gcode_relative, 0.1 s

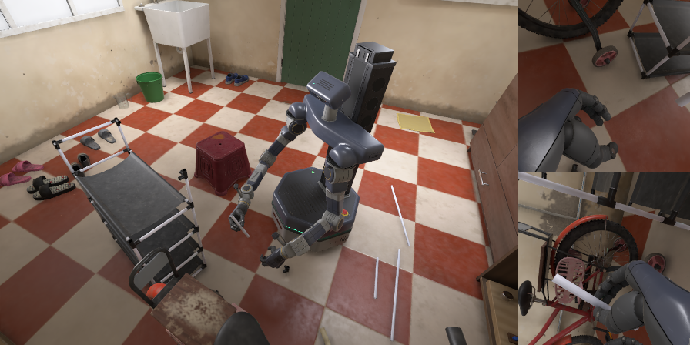R 531 163 376, -1 98 21, 90 10 -42, 7, tips 14 35 124, 24 57 125, 6 57 125, -11 43 56, -22 42 51. L 431 271 251, 2 -74 -67, -78 -43 46, 34, tips 15 -22 124, 24 -71 125, 6 -71 125, -10 -40 66, -22 -39 59. Base. Camera 709 887 1392, -26 -70 -67, -94 34 1

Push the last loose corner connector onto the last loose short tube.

T1 G91 G1 X0.4 Y-6.0 Z8.1 A-1.5 B-1.8 C-0.5 S0.0
T2 G91 G1 X-11.2 Y1.3 Z-9.6 A4.0 B0.1 C0.1 S34.1
